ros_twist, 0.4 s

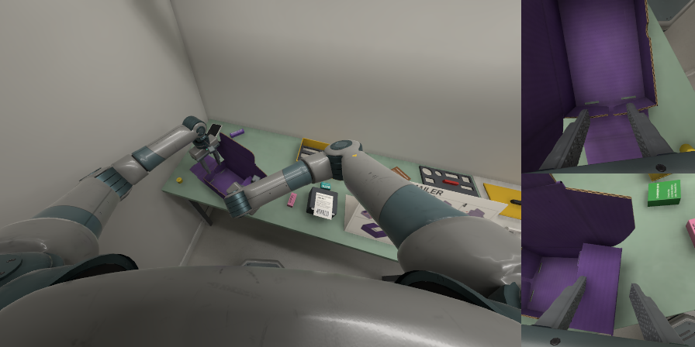R 462 75 102, 54 -2 -84, -56 -76 -33, 70. L 616 268 79, -3 -6 -100, -81 59 -1, 60. Base. Head 3 57. Camera 122 4 807, 54 3 -84, 5 -100 0

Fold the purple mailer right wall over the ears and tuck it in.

right_twist: {linear: {x: 0.014, y: 0.054, z: -0.056}, angular: {x: -0.35, y: -0.05, z: -0.07}}
right_gripper: {position: 0.056}
left_twist: {linear: {x: 0.000, y: 0.001, z: 0.000}, angular: {x: 0.00, y: 0.00, z: 0.00}}
left_gripper: {position: 0.061}
cmd_vel: {linear: {x: 0.000, y: 0.000}, angular: {z: 0.000}}
head: {pan: 0.00, tilt: 0.00}
